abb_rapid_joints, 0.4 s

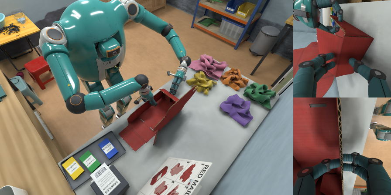R joints 74 35 -66 99 71 -76 -105, 440 14 818, 3 27 -96, -100 0 -3, 0, tips 0 -10 128, 12 5 130, -12 5 130. L joints 34 55 -33 92 -54 41 102, 506 145 849, 32 -89 -33, -12 31 -94, 33, tips 0 25 146, 12 -27 147, -12 -23 146. Torso joints 463. Base. Camera 823 -436 1633, -41 45 -79, 72 69 2
T_ROB_R: MoveAbsJ [74.1,35.0,-65.5,98.8,70.5,-75.6,-104.7], vmax, fine, tool0;
T_ROB_R: g_MoveTo 0.0;
T_ROB_R: Set_thumb [0.0,-10.1,128.4];
T_ROB_R: Set_index [11.5,4.8,129.6];
T_ROB_R: Set_middle [-11.5,4.8,129.8];
T_ROB_L: MoveAbsJ [34.1,54.6,-32.9,91.7,-54.3,41.1,101.9], vmax, fine, tool0;
T_ROB_L: g_MoveTo 32.6;
T_ROB_L: Set_thumb [0.0,24.6,145.5];
T_ROB_L: Set_index [11.5,-26.7,147.2];
T_ROB_L: Set_middle [-11.5,-23.4,146.4];
Set_torso [462.9];
Set_base [0.0,0.0,0.0];

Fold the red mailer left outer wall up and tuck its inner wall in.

T_ROB_R: MoveAbsJ [73.6,34.0,-66.0,96.1,71.7,-75.5,-106.3], vmax, fine, tool0;
T_ROB_R: Set_thumb [0.0,6.6,116.5];
T_ROB_R: Set_index [11.5,-9.1,121.0];
T_ROB_R: Set_middle [-11.5,-10.0,120.3];
T_ROB_L: MoveAbsJ [38.6,56.7,-38.1,92.1,-58.4,40.9,107.3], vmax, fine, tool0;
T_ROB_L: g_MoveTo 29.3;
T_ROB_L: Set_thumb [0.0,25.3,145.7];
T_ROB_L: Set_index [11.5,-19.7,146.2];
T_ROB_L: Set_middle [-11.5,-24.1,147.1];
